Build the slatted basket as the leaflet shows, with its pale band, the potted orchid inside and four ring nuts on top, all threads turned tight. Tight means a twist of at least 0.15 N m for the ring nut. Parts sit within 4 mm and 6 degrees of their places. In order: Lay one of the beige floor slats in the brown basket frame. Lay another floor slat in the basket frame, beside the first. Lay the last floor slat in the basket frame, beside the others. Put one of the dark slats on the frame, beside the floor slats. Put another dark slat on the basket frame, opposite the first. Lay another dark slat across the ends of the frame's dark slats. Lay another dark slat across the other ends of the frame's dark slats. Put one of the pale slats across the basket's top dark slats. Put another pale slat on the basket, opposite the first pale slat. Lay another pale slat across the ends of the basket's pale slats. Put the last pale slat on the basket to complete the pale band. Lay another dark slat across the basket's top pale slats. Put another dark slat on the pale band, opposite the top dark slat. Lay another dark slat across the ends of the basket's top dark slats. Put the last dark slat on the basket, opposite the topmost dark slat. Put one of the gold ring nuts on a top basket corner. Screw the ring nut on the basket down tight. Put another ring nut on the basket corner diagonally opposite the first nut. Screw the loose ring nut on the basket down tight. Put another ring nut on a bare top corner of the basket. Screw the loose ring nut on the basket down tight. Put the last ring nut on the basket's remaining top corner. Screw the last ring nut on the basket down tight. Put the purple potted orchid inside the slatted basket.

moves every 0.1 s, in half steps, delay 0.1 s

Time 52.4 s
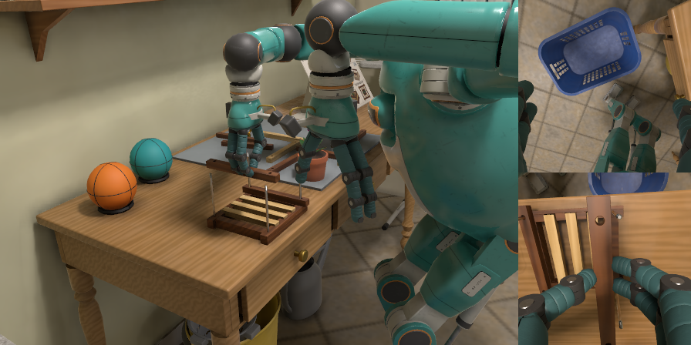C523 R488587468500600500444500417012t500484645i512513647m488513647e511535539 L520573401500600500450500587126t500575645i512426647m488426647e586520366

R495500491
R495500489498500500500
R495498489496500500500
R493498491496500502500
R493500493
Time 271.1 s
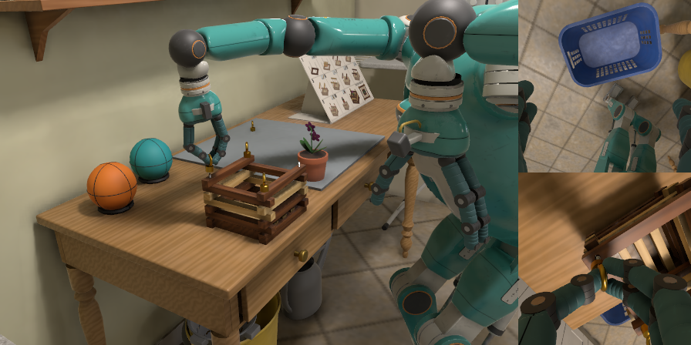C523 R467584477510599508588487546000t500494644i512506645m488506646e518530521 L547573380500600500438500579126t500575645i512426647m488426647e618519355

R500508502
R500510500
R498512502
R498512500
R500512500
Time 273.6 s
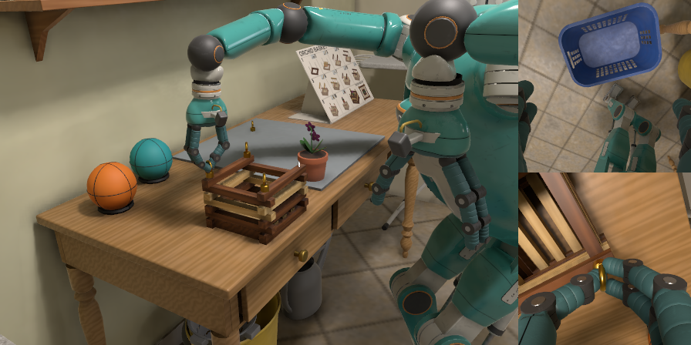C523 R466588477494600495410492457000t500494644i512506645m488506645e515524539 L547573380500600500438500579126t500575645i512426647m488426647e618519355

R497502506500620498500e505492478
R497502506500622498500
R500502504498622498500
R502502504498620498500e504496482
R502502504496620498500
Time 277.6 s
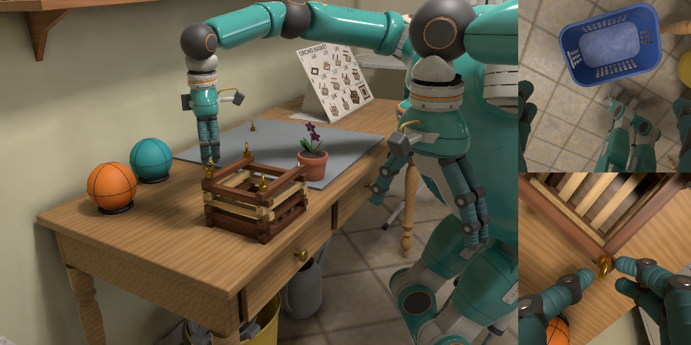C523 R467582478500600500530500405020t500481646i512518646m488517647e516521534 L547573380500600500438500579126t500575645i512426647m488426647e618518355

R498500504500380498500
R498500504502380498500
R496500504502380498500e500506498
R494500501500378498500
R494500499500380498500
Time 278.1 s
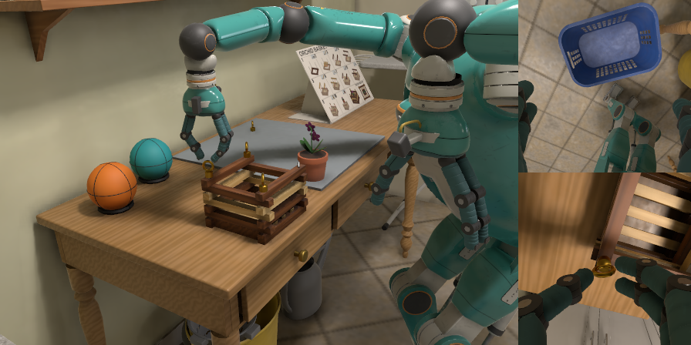C523 R466582479500600500599500485020t500481646i512518646m488517647e516523535 L547573380500600500438500579126t500575645i512426647m488426647e618518355

R496502500500410500500
R496500500500458500500
hold
hold
R502500498
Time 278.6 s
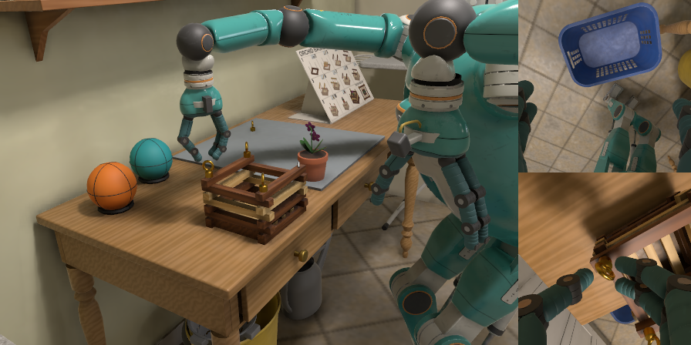C523 R465582479500600500588500547020t500481646i512518646m488517647e515525534 L547573380500600500438500579126t500575645i512426647m488426647e618518355

R505500489
R508502483t500505500i500496500m500496500
R506522485t500506500m500495500e503504492
R503540494500508500500t500506500i500496500m500495500
R498532500500546502500t500506500i500495500m500495500
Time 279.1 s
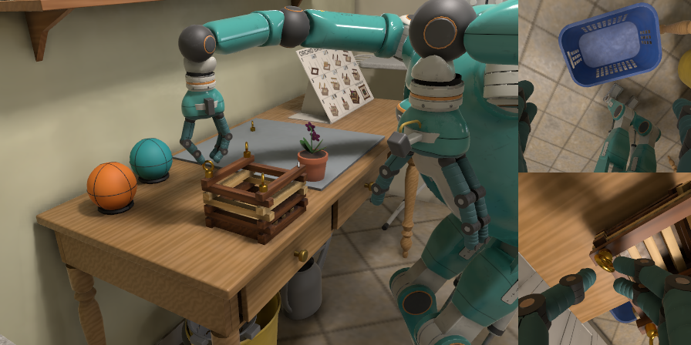C523 R467584477500600500589500547013t500484646i512515646m488515647e516526533 L547573380500600500439500579126t500575645i512426647m488426647e618518355

R494512501500588502500t500506500m500495500
R494500499498610502500t500506500i500495500m500495500e503492494
R496500500498614502500t500506500i500495500m500494500
R496500502500614502500t500504499i500494500m500495500
R494502503500614500500i500494499
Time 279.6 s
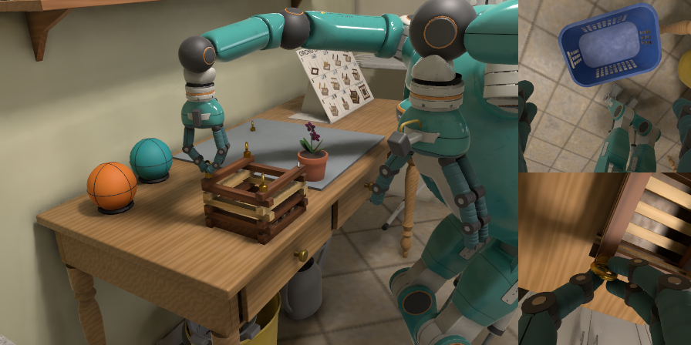C523 R466588477500600500596500473000t500493646i512511647m488508647e516526532 L547573380500600500438500579126t500575645i512426647m488426647e618518355

R495500506500614502500t500506497i500495498m500496498e502494500
R497500506500614502500t500512495i500491496m500492496
R497500506500612502500t500508497i500495498m500496498e504488502
R499502506498612502500t500506498
R501502506500614502500
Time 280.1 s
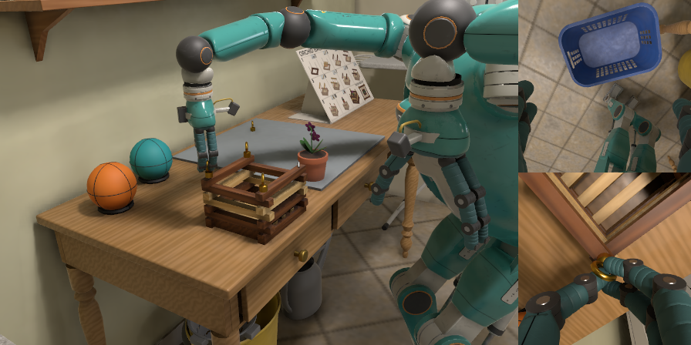C523 R464588478500600500523500403000t500496645i512507646m488504646e516525531 L547573380500600500439500579126t500575645i512426647m488426647e618518355

R503502506500614502500e501488506
R504502504500614502500
R506502505498614502500
R506502503498614502500e500486502
R506502501500614500500i500497498
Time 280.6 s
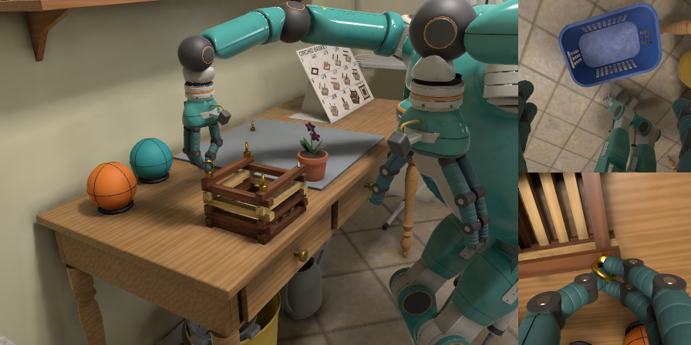C523 R465588479500600500427500432000t500496646i512507647m488504646e516523534 L547573380500600500438500579126t500575645i512426647m488426647e618518355

R506502501500614500500t500500498i500500499m500501499
R506502499500604502500t500491500i500506500m500508500e502488498
R502500498t500485500i500510500m500513500
R500494500500498500500t500485501i500511501m500512501
R496480500500450498500t500489501
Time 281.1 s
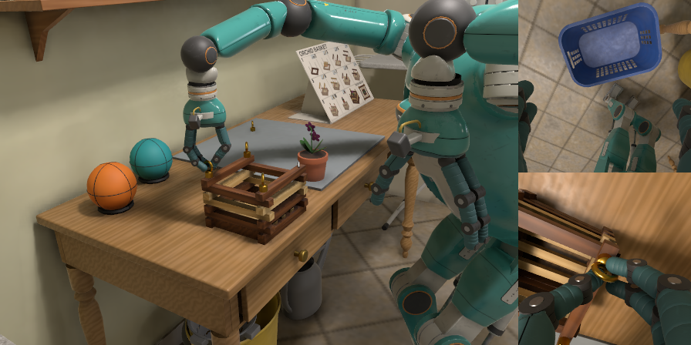C523 R466588479500600500401500513005t500489645i512512646m488511646e517519533 L547573380500600500438500579126t500575645i512426647m488426647e618518355

R494466499500420498500t500496500i500503500
R496472498500402500500t500500499e500492496
R496486498500392500500t500502500e498500496
R498496496502388498500t500501500e499508492
R499498494502388498500
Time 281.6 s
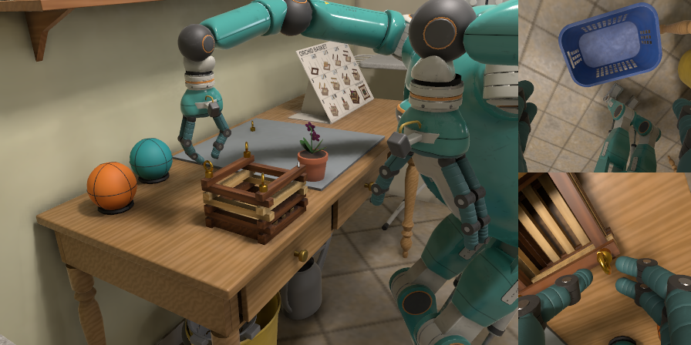C523 R465583479500600500417500444021t500480645i512518646m488518647e517519533 L547573380500600500439500579126t500575645i512426647m488426647e618518355

R501500494500388498500
R502500496500386498500
R502502498500386498500e500504502
R504500500502388498500
R504500500502388498500
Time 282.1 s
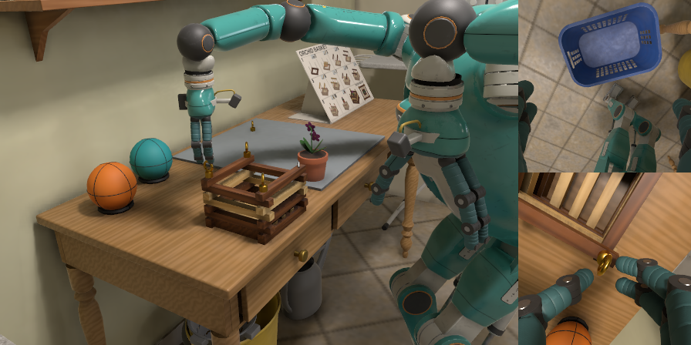C523 R466582478500600500508500400020t500481645i512518646m488518647e516522533 L547573380500600500438500579126t500575645i512426647m488426647e618518355

R502502502500388498500
R500500502500388498500e499502506
R500500504500388498500
R500498502500388498500
R498500504500386498500e500504504
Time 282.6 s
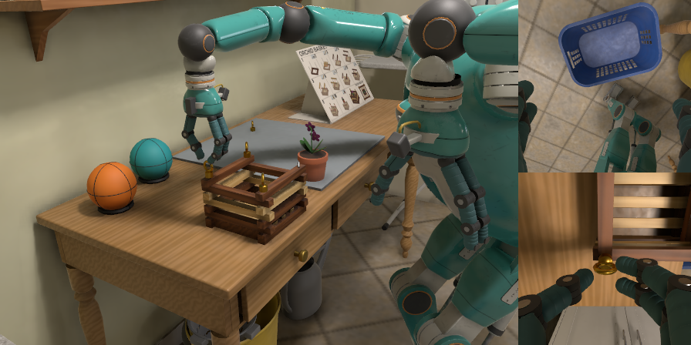C523 R466582479500600500585500448020t500481645i512518646m488518647e516524534 L547573380500600500439500579126t500575645i512426647m488426647e618518355

R496500504500386500500
R496500502500396500500
R498502500502434498500
R498500500
R498500500500496500500
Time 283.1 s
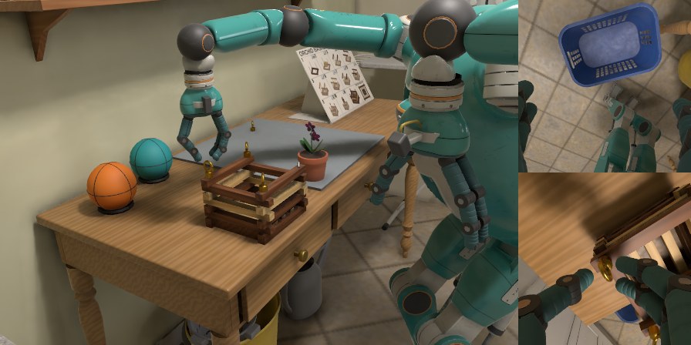C523 R465582479500600500589500545020t500481645i512518646m488518647e515525534 L547573380500600500438500579126t500575645i512426647m488426647e618518355

R500500500
hold
R500504500m500499500
R500522500t500504499i500498499m500497499
R502540500500508500500t500502500i500498500m500498500
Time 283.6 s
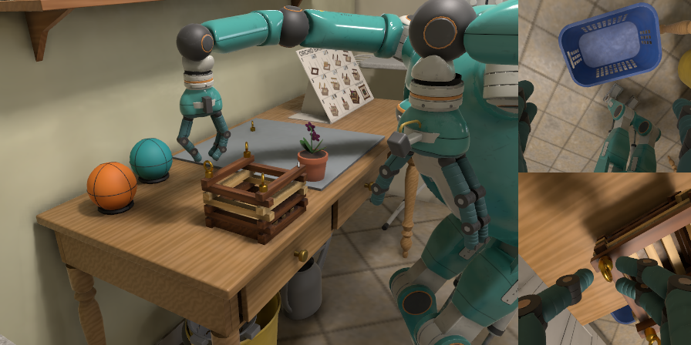C523 R465583479500600500588500547020t500481645i512518646m488518647e515526534 L547573380500600500438500579126t500575645i512426647m488426647e618518355

R504532502500550502500t500504499i500497500m500497499e497506508
R504512502500594502500t500501501i500499501m500499501e501492506
R504498500498616502500t500502500i500499500m500498500e500488502
R506498499498620502500t500506498i500497499m500494498
R506500499500622502500t500510496i500494498m500491497
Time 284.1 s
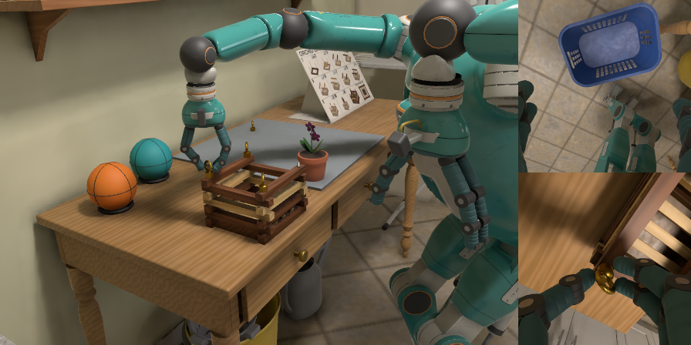C523 R466588479500600500600500491016t500483646i512516647m488517647e515527535 L547573380500600500438500579126t500575645i512426647m488426647e618518355

R506500497500620502500t500508496i500495498m500493497e502490498
R507498495498620502500t500507498i500496499m500493498
R505498494498620502500t500504499e502488496
R503500494498622500500t500504499i500498500
R501500494500622500500t500504499
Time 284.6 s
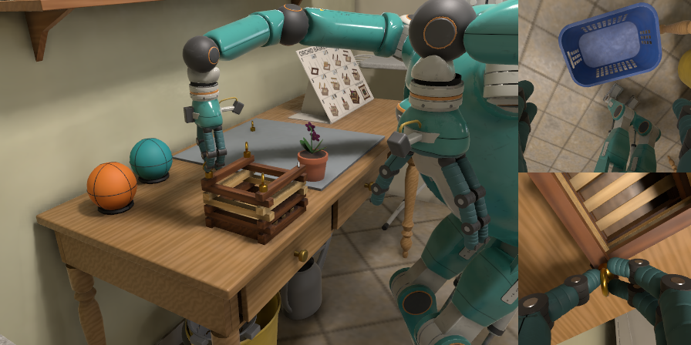C523 R467588479500600500535500406003t500490643i512510645m488510645e515524536 L547573380500600500438500579126t500575645i512426647m488426647e618518355

R501500494500620502500t500503499m500498500e503490488
R499500494500620502500t500502500
R497500494498620502500t500501500e505490491
R496500496498620502500
R494500497500620502500t500501500i500500501
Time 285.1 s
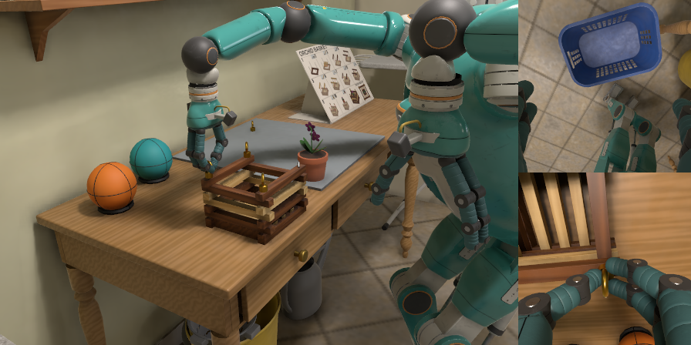C523 R467588477500600500430500428001t500491644i512509645m488509645e516522533 L547573380500600500438500579126t500575645i512426647m488426647e618518355

R494500497500622502500t500502500e504492484
R494500499500620502500t500503499m500497499
R494500501500620502500i500499499
R494500503500620502500e505492491
R494500503500622502500t500504499i500498499m500496499
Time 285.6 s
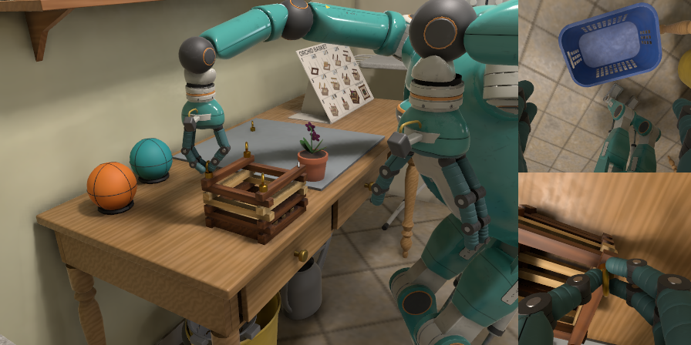C523 R466588477500600500405500531001t500491644i512509645m488509645e517521530 L547573380500600500438500579126t500575645i512426647m488426647e618519355

R495500506500622502500t500505498i500497499m500495498
R497500506498620502500t500507497i500495499m500493498e502488498
R499500506500620502500t500507497
R499500506500620502500
R501498506500620502500t500506498m500496499e506484501
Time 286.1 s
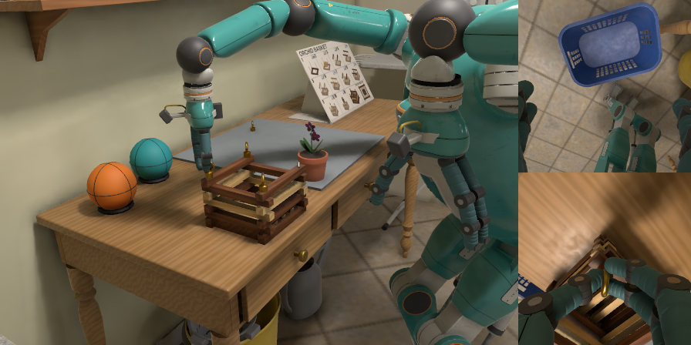C523 R465589478500600500487500599000t500492644i512508645m488507645e518519528 L547573380500600500439500579126t500575645i512426647m488426647e618518355

R501498506500610502500t500504499i500496499m500498499
R502498502500560502500t500501500i500499500m500499500
R500494500500502500500t500499500i500501500m500501500
R498478498500452500500t500498500i500502500m500502500e502492498
R498466496500418500500t500497499i500503499m500504499e502488498
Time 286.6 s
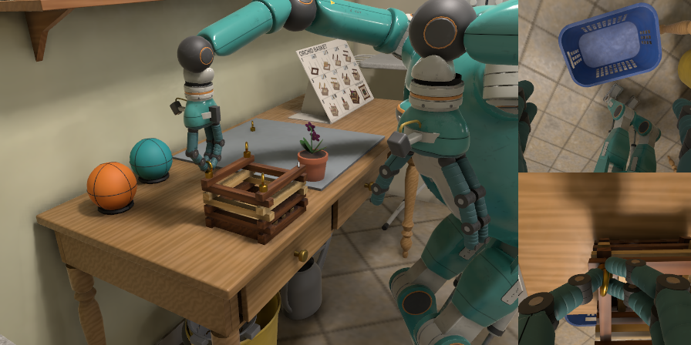C523 R465588479500600500552500585000t500491645i512509646m488507646e519516528 L547573380500600500438500579126t500575645i512426647m488426647e618519355

R501470494500396498500t500496499i500505500m500505500e500496500
R501488494502386498500t500493500i500506500m500508500e496508500
R501496494500382498500t500493501i500506501m500507501e496510502 Le500504498
R503498494500380498500m500505501
R502500496500380498500t500497501m500503501
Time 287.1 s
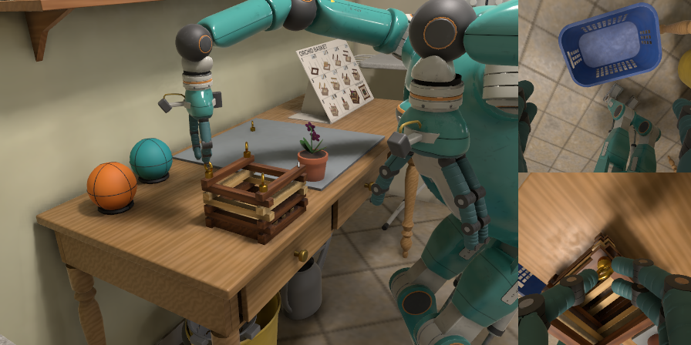C523 R465582477500600500462500592014t500484644i512515646m488515646e519516528 L547573380500600500438500579126t500575645i512426647m488426647e618519355

R506504497502380498500e494510501
R506500497502380498500
R506500497500378498500
R506502501500380498500e495504509
R506500503500380498500
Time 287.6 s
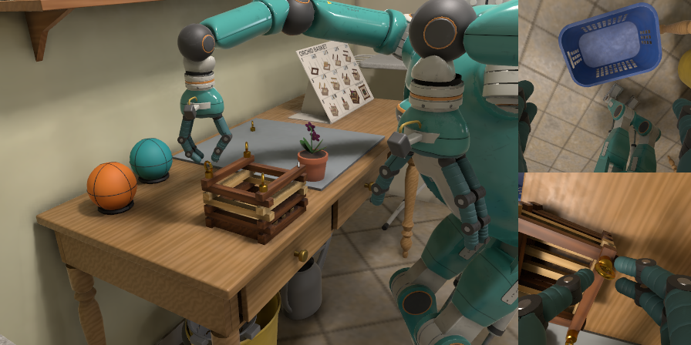C523 R466582476500600500400500505019t500481645i512517646m488518646e518519530 L547573380500600500438500579126t500575645i512426647m488426647e618519355

R506498503500380498500
R504500504500380498500e495504507
R504502504502380498500
R502500504500378498500
R501502506500380498500
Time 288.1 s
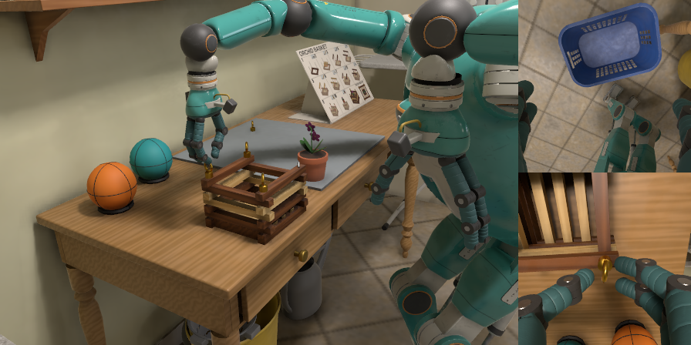C523 R467582477500600500442500419019t500481645i512517646m488518646e517520533 L547573380500600500438500579126t500575645i512426647m488426647e618519355

R499500506502380498500e499506508
R500500504502380498500
R498498504500380498500e498504502
R495500506500380498500
R493500505500378498500
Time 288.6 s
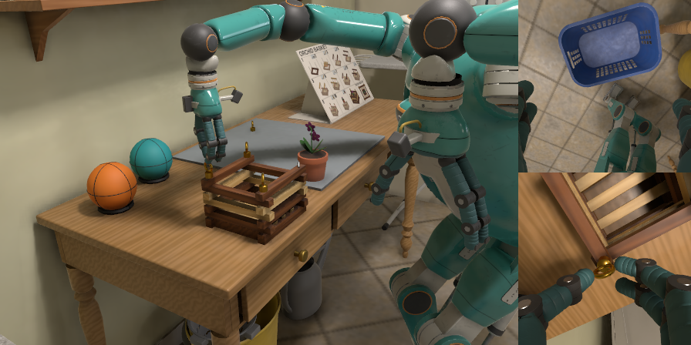C523 R467582479500600500558500418019t500481645i512517646m488518646e516522535 L547573380500600500438500579126t500575645i512426647m488426647e618519355

R496502502502378498500e498510496
R494500499502380500500
R494500499500380498500
R494502499500388498500e499506494
R496500498500430500500
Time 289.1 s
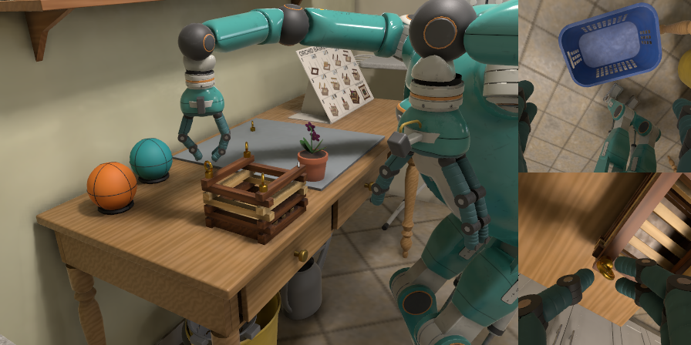C523 R466582479500600500599500517019t500481645i512517646m488518646e515525535 L547573380500600500438500579126t500575645i512426647m488426647e618519355

R498498500500474500500
hold
hold
R502524500
R502542500500508500500t500504499i500498499m500497499
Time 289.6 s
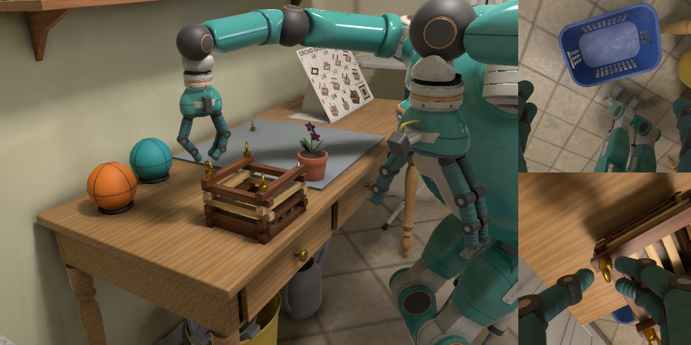C523 R465582479500600500588500547019t500481645i512517646m488518646e516525534 L547573380500600500438500579126t500575645i512426647m488426647e618519355

R502534500500550500500t500502500i500499500m500498500
R504510500500594502500t500504499i500498500m500497500
R506500501500616502500t500500501i500499501m500499501e503488508
R506498501500620502500t500503499i500498500m500497499
R506500499500620502500t500509497i500495498m500493497
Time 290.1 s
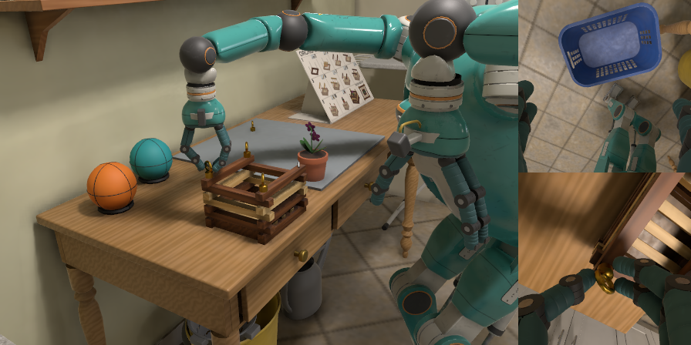C523 R466588479500600500600500490015t500483645i512516646m488516647e515527536 L547573380500600500438500579126t500575645i512426647m488426647e618519355

R506502497500622502500t500512495i500493497m500491496e502488498
R504500496498622502500
R505498494498620502500t500508497i500496499m500494498
R505500494498620502500t500505499e501490494
R503498492500620502500i500498500m500496500
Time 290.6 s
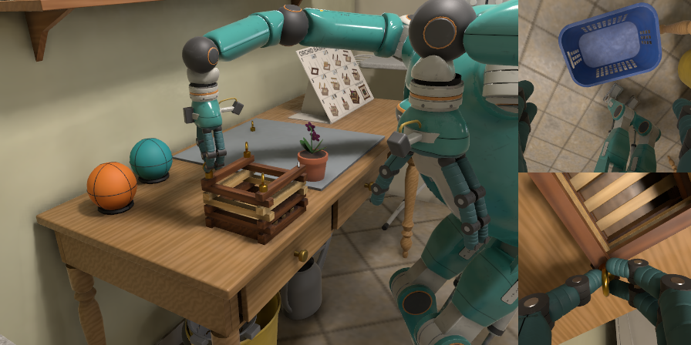C523 R467589479500600500534500406001t500491642i512509644m488510644e515525536 L547573380500600500438500579126t500575645i512426647m488426647e618519355

R501498492500620502500i500497499
R499500494498622502500t500503499m500498500e502490486
R496500496498622502500t500502500i500498500m500499501
R494500495500620502500t500501500i500499500m500500501
R494500497500620502500e504494484
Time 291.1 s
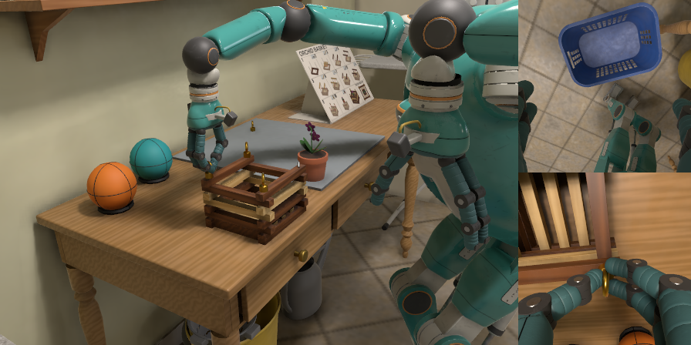C523 R467588477500600500430500428000t500491644i512509644m488509645e516522533 L547573380500600500439500579126t500575645i512426647m488426647e618519355

R494500499498620502500t500501500i500499500
R494500501498620502500
R494500501500622502500e505492489
R494500503500622502500
R494500503500620502500t500503499i500498500m500497499
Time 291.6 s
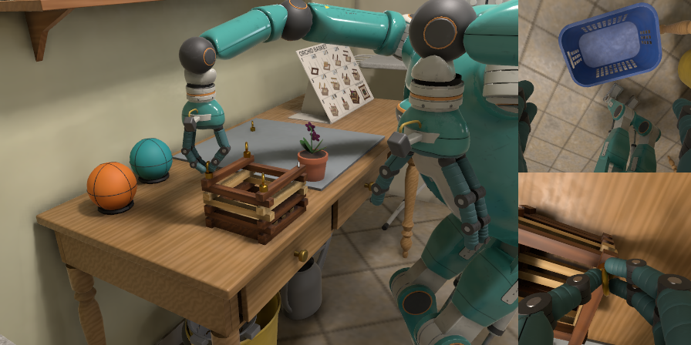C523 R466588477500600500405500532001t500490645i512508645m488510646e517521530 L547573380500600500438500579126t500575645i512426647m488426647e618519355

R495500506498620502500t500504499e501492494
R495500506500620502500t500505498i500497499m500496498
R497500508500620502500t500506497m500496498e506484497
R499500508500620502500t500506498i500496499m500496499
R499500508500622502500m500497499
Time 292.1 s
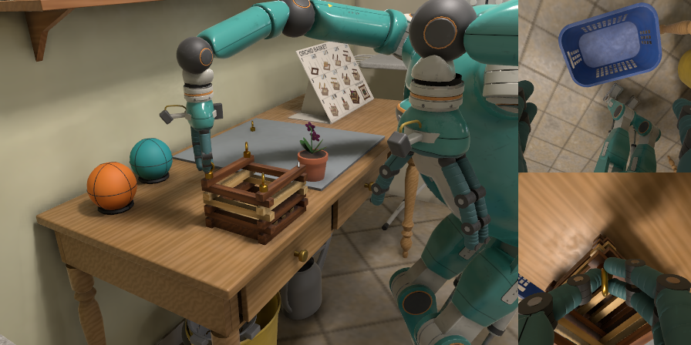C523 R465589478500600500487500599000t500491644i512508645m488508645e518519528 L547573380500600500438500579126t500575645i512426647m488426647e618519355

R501500506500612502500t500504499i500497499m500498500e504486496
R502498504t500501499i500499499m500500499
R500494500500500500500t500499500i500501500m500501500
R498480498500450500500t500498500i500503500m500503500
R498464496500418498500t500497500i500504500m500504500e504492500
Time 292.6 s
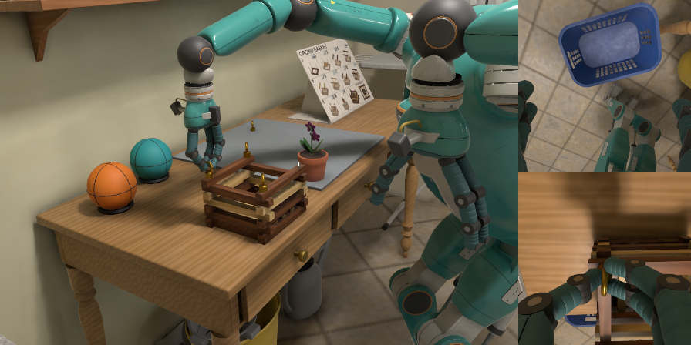C523 R465588479500600500552500586001t500490645i512508645m488508645e519516528 L547573380500600500438500579126t500575645i512426647m488426647e618519355

R501470494500398498500t500496499i500505500m500505500e502498496
R501486492500386498500t500493500i500506501m500506501e500504500
R501498494500380498500i500505501m500506501e498508502
R503500494500380498500t500496501i500504501
R505500494500380498500i500503501
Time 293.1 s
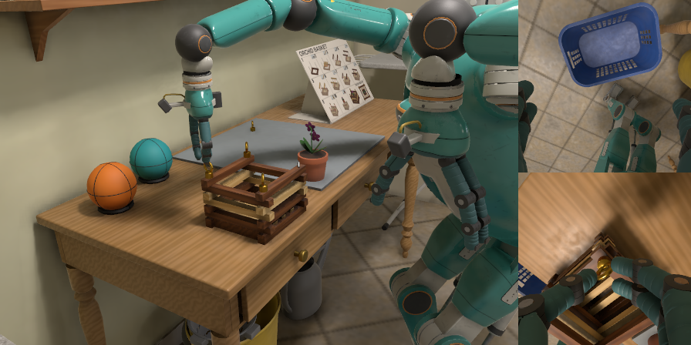C523 R465583477500600500462500592014t500483645i512515646m488515646e519516528 L547573380500600500439500579126t500575645i512426647m488426647e618519355

R504502496502380498500
R504500498502380498500t500499500m500501500e499504506
R506502499500378498500
R506500499500380498500
R506500501500380498500e497504512
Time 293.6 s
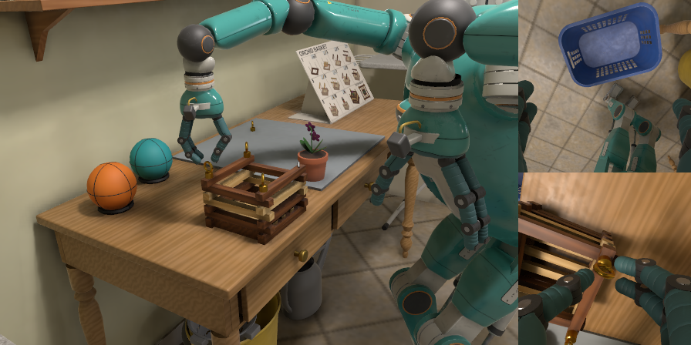C523 R466583477500600500400500505019t500481645i512517647m488518646e518518530 L547573380500600500439500579126t500575645i512426647m488426647e618519355

R506500503500380498500
R506500505500380498500
R504500504502380498500e497504508
R501500506502380498500
R502500504500380498500
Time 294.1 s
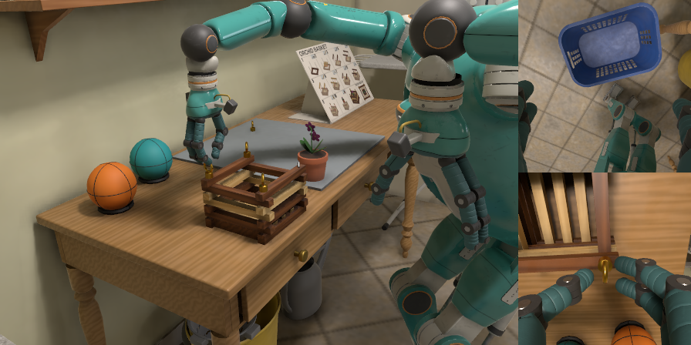C523 R467583477500600500452500412019t500481645i512517647m488518646e517520533 L547573380500600500438500579126t500575645i512426647m488426647e618519355

R501502506500380498500e497506512
R497500506500380498500
R498498504502380498500
R498502504502380498500e498510502
R496500504500378498500
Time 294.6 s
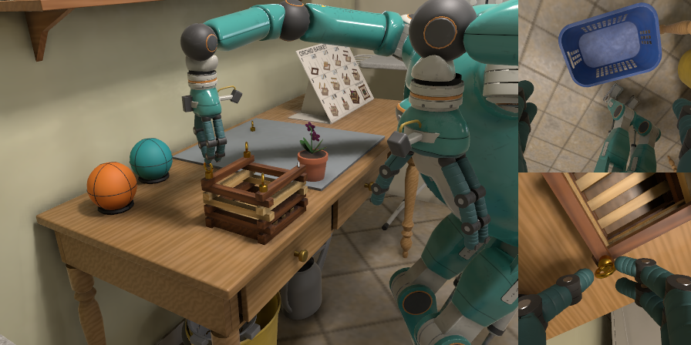C523 R467582479500600500558500418019t500481645i512517647m488518646e516522535 L547573380500600500438500579126t500575645i512426647m488426647e618519355

R494500503500378498500
R494502501502380498500e500510496
R494500499502380498500
R494500497500388498500
R496500498500430500500e500500496
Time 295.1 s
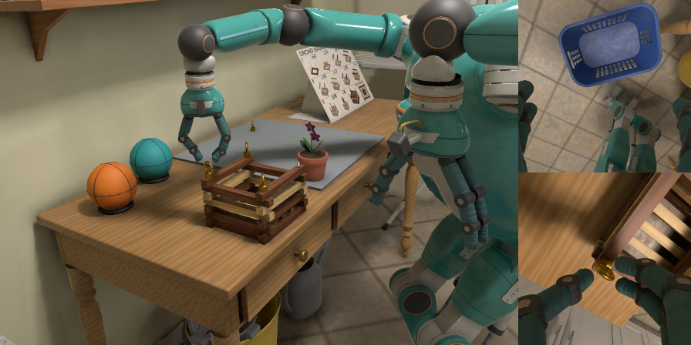C523 R466583480500600500599500517019t500481645i512517647m488518646e515525535 L547573380500600500439500579126t500575645i512426647m488426647e618519355

R498500500500474500500
hold
R500502500500500500500
R500504500
R500522500t500503499i500497499m500498499
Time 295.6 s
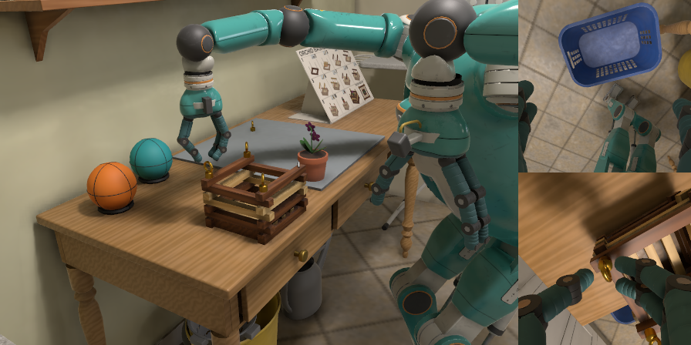C523 R465583479500600500589500547019t500481645i512517647m488518646e516525534 L547573380500600500438500579126t500575645i512426647m488426647e618519355

R502540500500508500500t500503500i500497500m500497500
R504532500500550500500t500504499i500497499m500498500
R504512502500594502500t500509497i500493498m500493498e499496506
R506500501498616502500t500500501i500499500m500500501e501484508
R506498501498620502500t500507498i500495499m500494498
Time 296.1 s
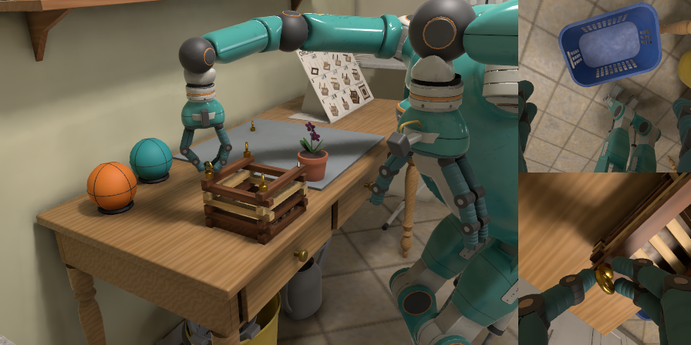C523 R466589479500600500599500513012t500485644i512513646m488516646e515528535 L547573380500600500439500579126t500575645i512426647m488426647e618519355

R506498499500620502500t500514493i500490496m500489495
R506500497500620502500t500521489i500486494m500484493
R507500495500620502500t500516492e502490496
R505498494498622502500t500514494i500488495m500490497
R501496494498622502500i500488495e503488492
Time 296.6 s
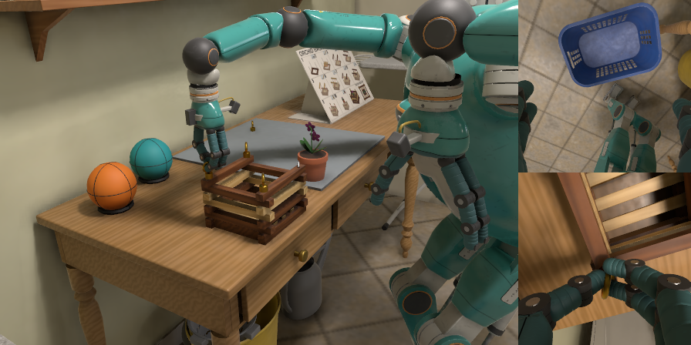C523 R467589479500600500555500416000t500494641i512506643m488507643e515525536 L547573380500600500438500579126t500575645i512426647m488426647e618519355

R499496494500610502500t500509496i500491497m500493498
R500498496500560500500t500501499i500504502m500498499
R500494500500500500500t500497500i500509503m500501499
R500478504500450498500t500496500i500510502m500503499
R500464504500418498500t500495500i500509502m500504500e502486502
